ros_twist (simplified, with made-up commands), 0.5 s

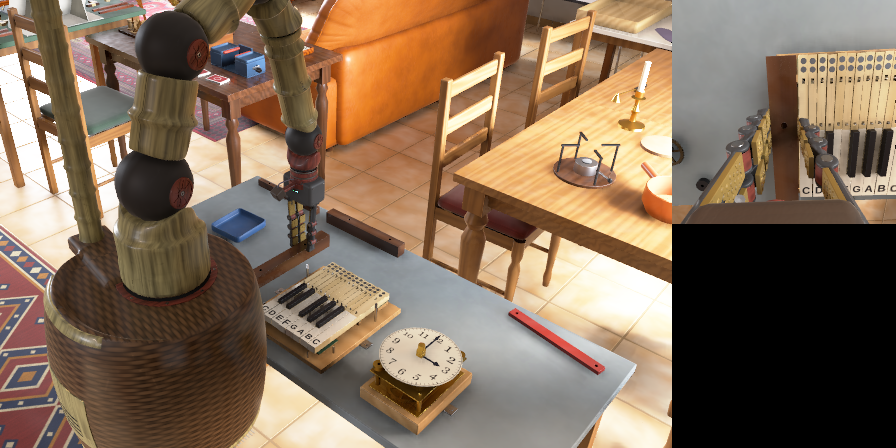R 460 150 139, 0 1 -100, 14 -99 -1, 29. Base. Camera -385 -969 1095, 54 64 -54, 77 -64 2

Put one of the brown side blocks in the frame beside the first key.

twist: {linear: {x: 0.002, y: -0.008, z: -0.016}, angular: {x: 0.00, y: 0.00, z: 0.00}}
gripper: {position: 0.001}
cmd_vel: {linear: {x: 0.000, y: 0.000}, angular: {z: 0.000}}
